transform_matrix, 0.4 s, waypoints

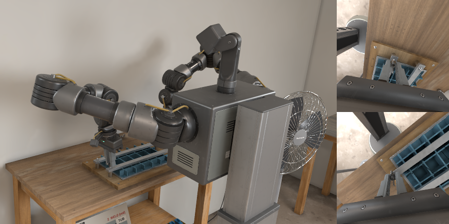R 393 -108 82, -27 12 -96, 42 91 0, 16. L 393 219 81, 1 -15 -99, 100 9 0, 15. Base. Camera -739 1078 808, 66 -67 -33, -69 -72 8
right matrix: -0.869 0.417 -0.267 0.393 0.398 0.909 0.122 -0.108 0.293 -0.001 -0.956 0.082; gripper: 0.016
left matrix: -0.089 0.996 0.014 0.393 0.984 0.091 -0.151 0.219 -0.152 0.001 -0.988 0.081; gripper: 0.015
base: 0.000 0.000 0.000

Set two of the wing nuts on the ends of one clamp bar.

right matrix: -0.869 0.417 -0.267 0.393 0.399 0.909 0.122 -0.108 0.294 -0.001 -0.956 0.075; gripper: 0.000
left matrix: -0.090 0.996 0.014 0.392 0.984 0.091 -0.151 0.219 -0.152 0.000 -0.988 0.074; gripper: 0.000
